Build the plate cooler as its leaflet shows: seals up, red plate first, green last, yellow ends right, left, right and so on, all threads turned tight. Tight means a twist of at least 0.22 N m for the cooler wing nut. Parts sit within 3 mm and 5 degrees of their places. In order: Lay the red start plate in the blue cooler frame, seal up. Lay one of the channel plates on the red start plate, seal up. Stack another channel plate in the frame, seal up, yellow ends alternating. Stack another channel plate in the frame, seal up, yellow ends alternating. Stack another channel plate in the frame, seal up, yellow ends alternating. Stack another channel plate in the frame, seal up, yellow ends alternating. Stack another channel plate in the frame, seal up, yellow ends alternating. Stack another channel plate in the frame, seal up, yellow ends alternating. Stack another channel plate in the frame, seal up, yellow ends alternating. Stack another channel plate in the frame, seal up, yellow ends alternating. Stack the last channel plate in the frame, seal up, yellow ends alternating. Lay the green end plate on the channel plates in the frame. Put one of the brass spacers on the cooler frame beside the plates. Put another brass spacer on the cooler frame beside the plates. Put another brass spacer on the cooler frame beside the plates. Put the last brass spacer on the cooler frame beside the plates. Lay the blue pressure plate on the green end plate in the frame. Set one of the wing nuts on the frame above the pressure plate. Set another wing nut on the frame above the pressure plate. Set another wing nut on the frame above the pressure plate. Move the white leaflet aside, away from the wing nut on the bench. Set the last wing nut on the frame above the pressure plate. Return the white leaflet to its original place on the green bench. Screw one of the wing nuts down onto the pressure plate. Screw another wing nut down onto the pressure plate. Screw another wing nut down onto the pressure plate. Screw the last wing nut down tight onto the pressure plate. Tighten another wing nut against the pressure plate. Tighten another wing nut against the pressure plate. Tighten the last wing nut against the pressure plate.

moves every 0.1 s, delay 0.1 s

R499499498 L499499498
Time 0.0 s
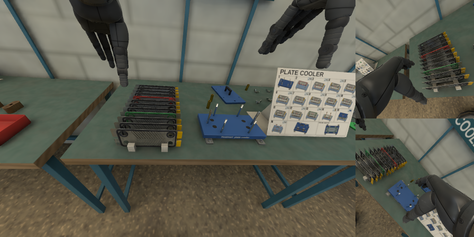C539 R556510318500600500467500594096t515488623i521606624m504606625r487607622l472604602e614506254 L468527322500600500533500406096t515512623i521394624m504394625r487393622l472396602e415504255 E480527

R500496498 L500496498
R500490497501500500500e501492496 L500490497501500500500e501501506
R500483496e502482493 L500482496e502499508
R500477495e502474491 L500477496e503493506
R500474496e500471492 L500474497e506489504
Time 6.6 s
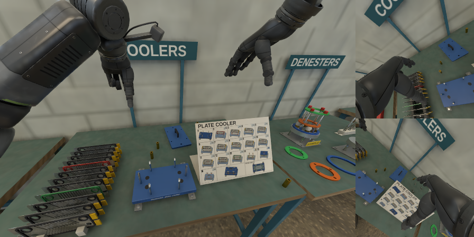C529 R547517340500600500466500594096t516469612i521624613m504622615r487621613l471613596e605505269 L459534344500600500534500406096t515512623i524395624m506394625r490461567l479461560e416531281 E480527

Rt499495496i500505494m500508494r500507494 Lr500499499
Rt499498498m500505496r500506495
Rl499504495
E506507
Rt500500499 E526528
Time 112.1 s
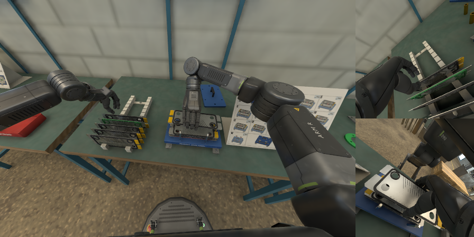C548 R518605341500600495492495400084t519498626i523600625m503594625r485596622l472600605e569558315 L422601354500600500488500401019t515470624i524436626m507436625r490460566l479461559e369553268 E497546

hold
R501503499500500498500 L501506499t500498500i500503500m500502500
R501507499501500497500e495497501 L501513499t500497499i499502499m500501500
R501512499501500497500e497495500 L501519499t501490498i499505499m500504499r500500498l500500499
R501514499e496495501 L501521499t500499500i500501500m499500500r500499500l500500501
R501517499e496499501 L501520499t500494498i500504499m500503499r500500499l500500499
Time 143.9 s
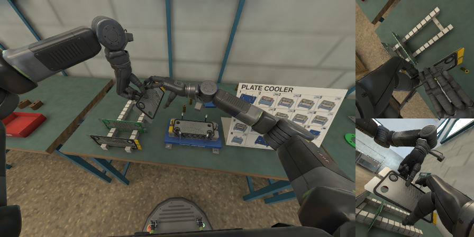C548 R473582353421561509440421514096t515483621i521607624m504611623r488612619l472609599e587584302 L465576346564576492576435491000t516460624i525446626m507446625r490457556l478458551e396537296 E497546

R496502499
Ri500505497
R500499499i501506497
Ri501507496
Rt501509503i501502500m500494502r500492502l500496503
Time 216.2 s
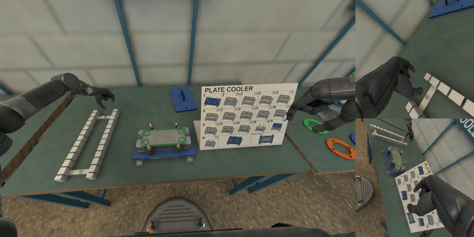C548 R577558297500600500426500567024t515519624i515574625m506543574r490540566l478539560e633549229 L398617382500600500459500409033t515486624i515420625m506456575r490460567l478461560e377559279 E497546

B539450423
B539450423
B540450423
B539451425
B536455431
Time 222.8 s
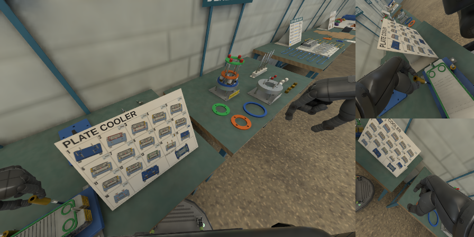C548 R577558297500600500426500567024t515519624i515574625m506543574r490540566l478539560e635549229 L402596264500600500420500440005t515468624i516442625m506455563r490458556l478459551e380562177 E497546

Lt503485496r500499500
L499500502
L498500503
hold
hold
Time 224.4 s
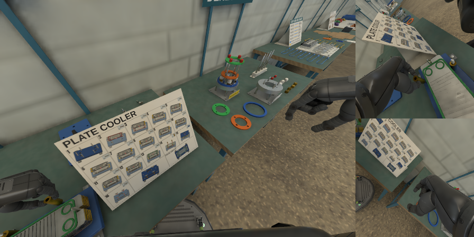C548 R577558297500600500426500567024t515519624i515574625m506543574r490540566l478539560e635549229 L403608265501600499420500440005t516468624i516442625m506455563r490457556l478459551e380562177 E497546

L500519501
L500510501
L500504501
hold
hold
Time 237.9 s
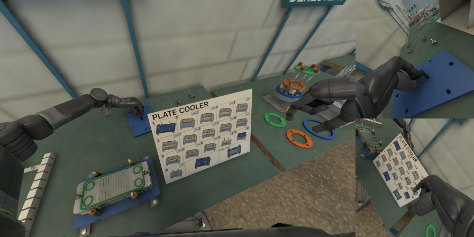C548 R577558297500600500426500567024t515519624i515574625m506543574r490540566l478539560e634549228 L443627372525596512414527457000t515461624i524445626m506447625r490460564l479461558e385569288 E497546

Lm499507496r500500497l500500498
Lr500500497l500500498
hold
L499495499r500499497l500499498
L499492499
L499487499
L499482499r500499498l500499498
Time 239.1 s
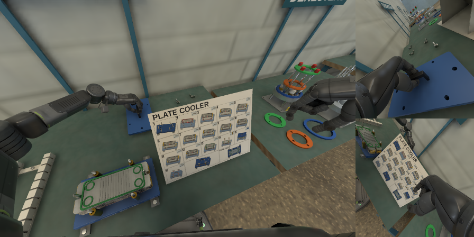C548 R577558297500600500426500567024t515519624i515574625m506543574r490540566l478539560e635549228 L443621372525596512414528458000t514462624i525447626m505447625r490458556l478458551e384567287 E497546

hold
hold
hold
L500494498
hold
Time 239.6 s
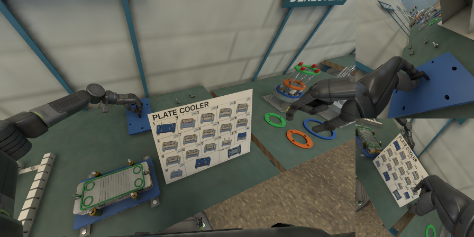C548 R577558297500600500426500567024t515519624i515574625m506543574r490540566l478539560e635549228 L443621372525596512414528457000t514462624i525447626m505447625r490458556l478458551e384567287 E497546

hold
L499495498t506479491i495514494r500499500
hold
hold
L499489498
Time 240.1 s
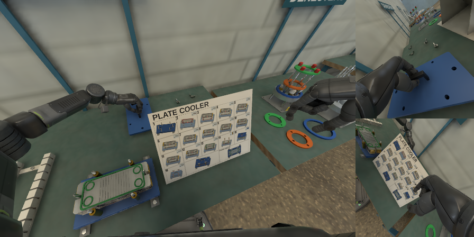C548 R577558297500600500426500567024t515519624i515574625m506543574r490540566l478539560e635549228 L443621371525596512414528458000t514462624i524447626m505447625r490457556l478458551e384567286 E497546

L498482496500502500500
L493473490501505500500
L488469483500507500500
L483466476500510500500e487485489
L481466472500512500500e486485485
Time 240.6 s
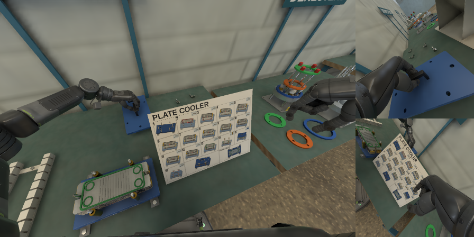C548 R577558297500600500426500567024t515519624i515574625m506543574r490540566l478539560e635549228 L439611366526596510411528464000t515462624i523446626m505448624r490457556l478458551e379562282 E497546

L480466470499513500500e487486485
L479466470499514500500e489488486
L479467470499514500500t503478492i497515494m500506497e490489486
L480467470499514500500e491488486
L483470467499514500500
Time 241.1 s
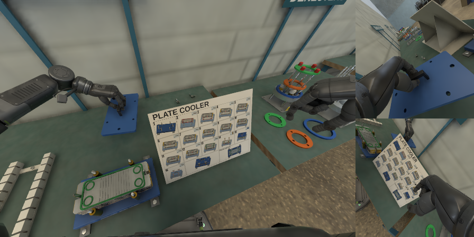C548 R577557297500600500426500567024t515519624i515574625m506543574r490540566l478539560e635549228 L429597353527596504405528485000t515462624i523446626m505448624r490457556l478458551e374557276 E497546

L486475465499516500500
L492483460498518500500
L497491457498520501500
L500495455499521501500
L501496453499521500500e493499486
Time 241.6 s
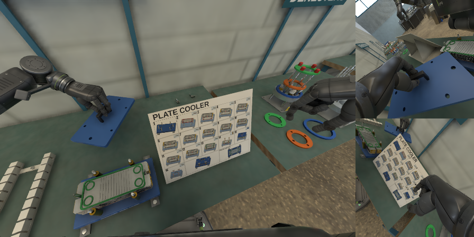C548 R577558297500600500426500567024t515519624i515574625m506543574r490540566l478539560e635549228 L423588333526596495405527514000t514462624i523447626m506447625r490457556l478458551e370554269 E497546

L502496452498522500500e493497485
L503496453498522500500e495498489
L504497454498522501500e495500488
L506497455498521500500e495499488
L512498457498520500500e497500493
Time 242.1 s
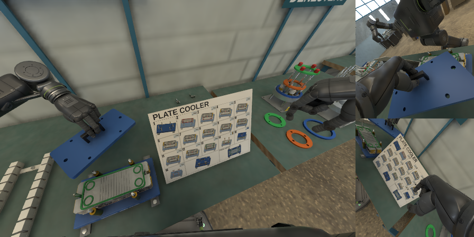C548 R577558297500600500426500567024t515519624i515574625m506543574r490540566l478539560e635549228 L424588308521596484417526549000t514462624i523447626m506447625r490457556l478458551e366554262 E497546

L519499460499519501500e499501498
L525499462499518501500e501500503
L528500463498517500500t505478490e502500506
L529500464498517500500e504500511
L527501465499516500500e506501514
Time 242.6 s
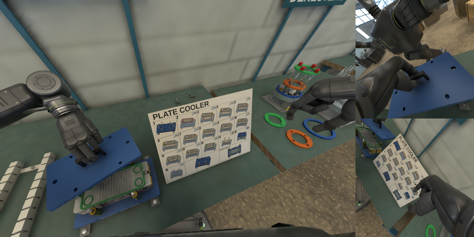C548 R577557297500600500426500567024t515519624i515574625m506543574r490540566l478539560e635549229 L433589287514596477438526574000t514462624i523447626m506447625r490457556l478458551e366554261 E497546

L523505470499514500500e507503515
L518508478499510500500e507504514
L510509488499506500500e504504509
L504508495e503504505
L501503500e499501500
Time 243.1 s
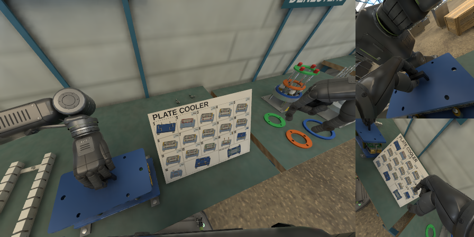C548 R577558297500600500426500567024t515519624i515574625m506543574r490540566l478539560e634549229 L444594273507596474456526586000t513462623i523447626m506448625r490457556l478458551e368556268 E497546

L500498501e500499500
Le500499500
hold
hold
hold
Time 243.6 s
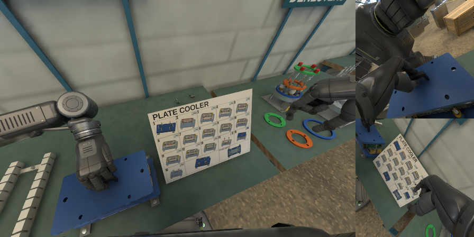C548 R577558297500600500426500567024t515519624i515574625m506543574r490540566l478539560e635549229 L444595272507596474456527586000t514462623i523447626m506448625r490457556l478458551e369557268 E497546

L499497501
L499497502
hold
hold
Lt506478492
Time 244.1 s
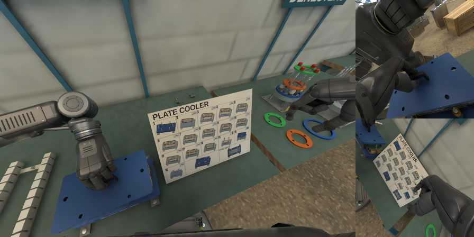C548 R577558297500600500426500567024t515519624i515574625m506543574r490540566l478539560e635549229 L444595273508596473456527586000t514462623i523447626m506448625r490457556l478458551e369557268 E497546

hold
L500497502
L499498505500501501500
L498500508
L498503510499501501500
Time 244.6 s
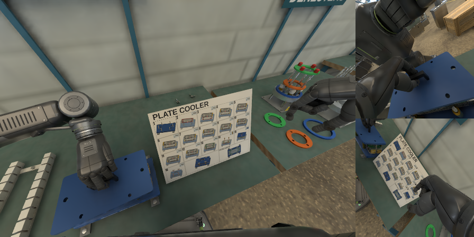C548 R577558297500600500426500567024t515519624i515574625m506543574r490540566l478539560e635549229 L444596273507596473456527586000t514462624i523447626m506448625r490457556l478458551e369557269 E497546

L498503508499501501500
L498502505
L499499502
hold
hold
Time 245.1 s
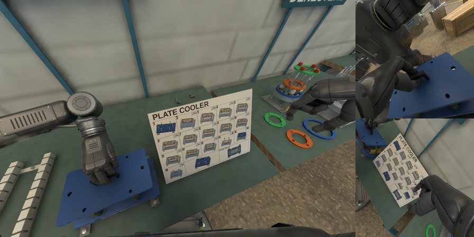C548 R577558297500600500426500567024t515519624i515574625m506543574r490540566l478539560e635549228 L443599276505596472457527586000t514462624i523447626m506448625r490457556l478458551e370558270 E497546

hold
hold
L500497501501502501500
L500499500502503501500
L500500500
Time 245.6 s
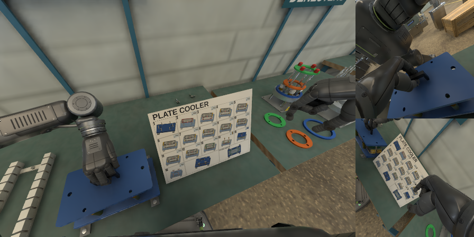C548 R577558297500600500426500567024t515519624i515574625m506543574r490540566l478539560e635549229 L443599276504596473458526587000t514462624i523447626m506448625r490457556l478458551e371558271 E497546

L500501500
L500502501
L499502501
L499502500
L500502500
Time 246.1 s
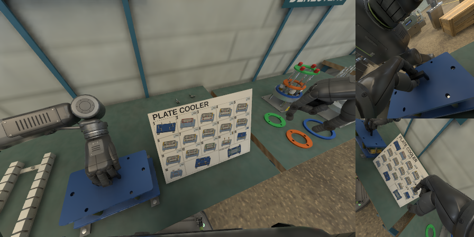C548 R577558297500600500426500567024t515519624i515574625m506543574r490540566l478539560e635549229 L443602276504596474459526588000t514462624i523447626m506448625r490457556l478458551e371559271 E497546

L500502500
L500501501
L500502501
L500502500
L500502500
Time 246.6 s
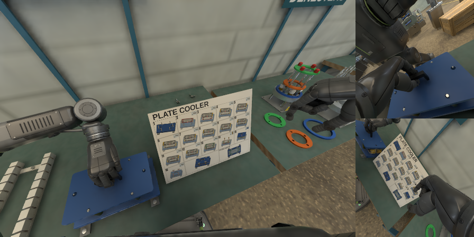C548 R577558297500600500426500567024t515519624i515574625m506543574r490540566l478539560e635549229 L443605276504596474459525588000t514462624i523447626m506448625r490457556l478458551e371561271 E497546

L500501501
L500501501
hold
hold
L500496500
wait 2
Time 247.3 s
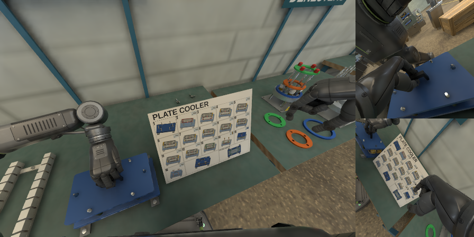C548 R577558297500600500426500567024t515519624i515574625m506543574r490540566l478539560e635549229 L443607276504596474459525588000t514462624i523447626m506448625r490457556l478458551e371561271 E497546

hold
L500500500t503484494i498511496m500504498
Lt501495499i500503499m500501500
Lt500501500i500499500m500499500
Lt500502500i499499500m500498500
Lt500502500i499498500m500498500
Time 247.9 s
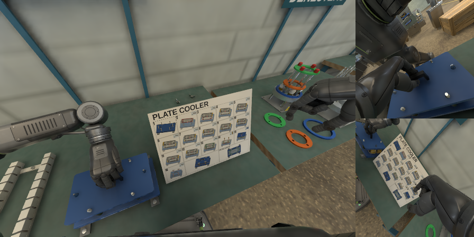C548 R577558297500600500426500567024t515519624i515574625m506543574r490540566l478539560e634549229 L443607276504596474459525588003t514464624i524445626m506447625r490457556l478458551e371562271 E497546

Lt500502500i499497500m500497500
Lt500506500i500492500m500493500r500501502l500501501
Lt501511500i500486500m500488500
Lt501515500i501483500m500483501r500502506l501502505
Li501488499m500486500r500501504l501501504
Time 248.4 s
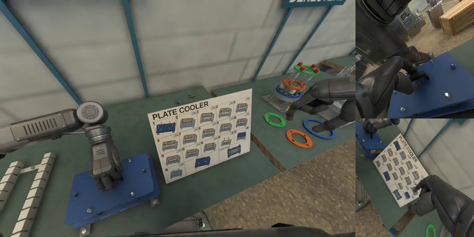C548 R577558297500600500426500567024t515519624i515574625m506543574r490540566l478539560e634549229 L443607276504596474459525588022t514472624i523435626m506437625r490458558l478459552e371562271 E497546

Lt500506500
Lr500500502l500500502
Lr500500502
Lr500500502l500500502
Lr500500502l500500502
L499499501r500500502
L499497500
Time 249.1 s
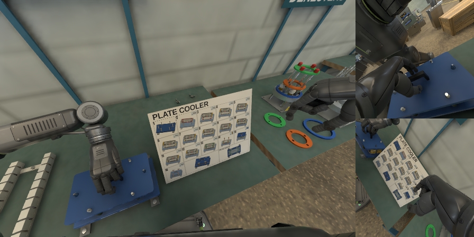C548 R577558297500600500426500567024t515519624i515574625m506543574r490540566l478539560e634549229 L443607276504596474459525588040t515481624i524426625m506426625r490459564l478461558e371562271 E497546

L499490500r500500501l501500501
L499482500
L499474501
L500471501
L500476501
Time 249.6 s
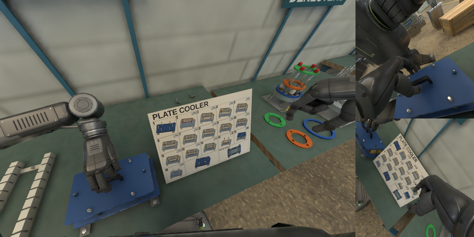C548 R577558297500600500426500567024t515519624i515574625m506543574r490540566l478539560e634549229 L443597276504597474459525588040t515481624i524426625m506426625r490459566l479461559e370558271 E497546

L499484500
L499492500
hold
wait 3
Lt500501500i500498500m500501500
Lt500508501i498489502m500511494
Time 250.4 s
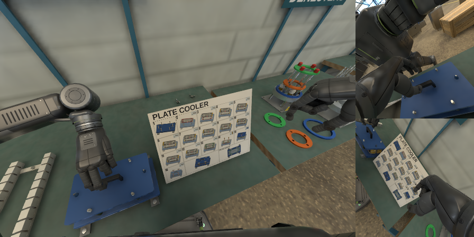C548 R577558297500600500426500567024t515519624i515574625m506543574r490540566l478539560e634549229 L443593276504596474459525588041t515481624i524425625m506426625r490459566l479461559e370557271 E497546

Lt500520501i496481501m499527476
Lt500525500i493475499m500529463
Lt500524497i494481497m499518459
Lt501514497i496487497m501505474
Li498495498m501501490
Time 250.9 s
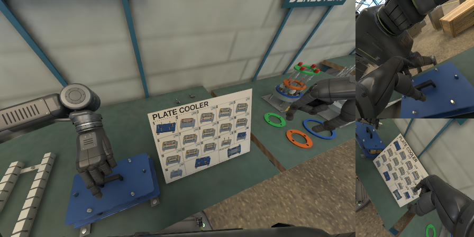C548 R577558297500600500426500567024t515519624i515574625m506543574r490540566l478539560e634549229 L443593276504596474459525588069t515510624i516397625m505457579r490459566l479461559e370557271 E497546

Lm501500496
Lm500500497
hold
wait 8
L500503510501498501500t499490502i499511502
L501507521502495501500t499484502i499517502e503499506
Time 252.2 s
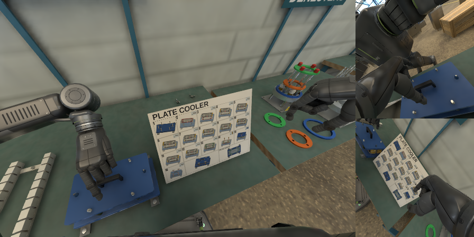C548 R577558297500600500426500567024t515519624i515574625m506543574r490540566l478539560e634549229 L443593276504596474459525588072t516512623i516395624m506456574r490459566l479461559e370557271 E497546

L502513536503492501500t500484501i500517501e507501511
L502517549504490501500t500489500i500512500e510504515
L502520557505488501500t500491500i500510500e513504519
L503521558506487502500i500505500
L503520559506487502500t500495500i500504500
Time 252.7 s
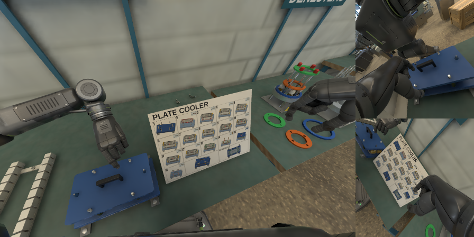C548 R577558297500600500426500567024t515519624i515574625m506543574r490540566l478539560e634549229 L444600297505598480446520581042t515493625i515416625m506456574r490459566l479461559e375558278 E497546

L503520559506487502500
L503521558506487502500t500498500e521503523
L504521558506487503500t500497500
L503521558506487503500t500496500i500506500
L504521558505487503500t500500499i500501500
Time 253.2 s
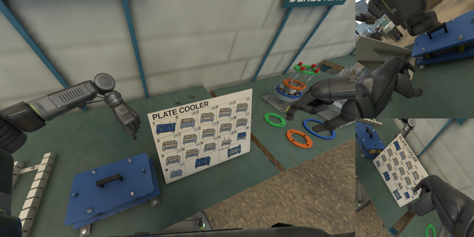C548 R577558297500600500426500567024t515519624i515574625m506543574r490540566l478539560e634549229 L446611328505599490427510567035t515488625i515420625m506456574r490459566l479461559e386561290 E497546

L504520558505487503500t500500499i500499500e534506524
L504519554505488503500t500501500e536503523
L502515541505491503500
L501509527504494502500
L500504513
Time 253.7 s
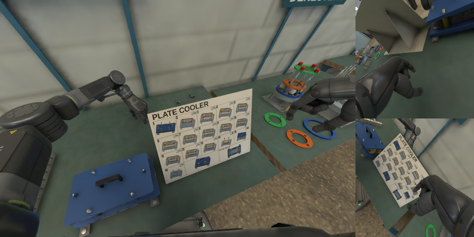C548 R577558297500600500426500567024t515519624i515574625m506543574r490540566l478539560e634549228 L448622356501600498414502550034t515487624i515420625m506456574r490459566l479461559e403564302 E497546

hold
L499499500
hold
hold
B500500499
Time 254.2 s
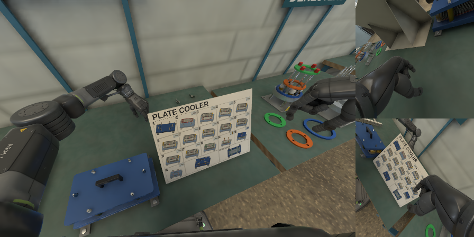C548 R577558297500600500426500567024t515519624i515574625m506543574r490540566l478539560e634549228 L448623360500600500412500548034t515487625i515420625m506456574r490459566l479461559e406565303 E497546

B499499490
B496498474
B493497457
B492496445
B491495438
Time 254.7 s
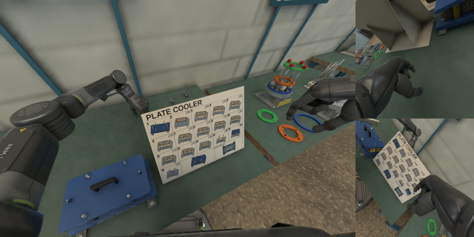C548 R577558297500600500426500567024t515519624i515574625m506543574r490540566l478539560e635549228 L449623360500600500412500548034t515487625i515420625m506456574r490459566l479461559e406565303 E497546

B491495437
B491496443
B493497455
B496498471
B499499488
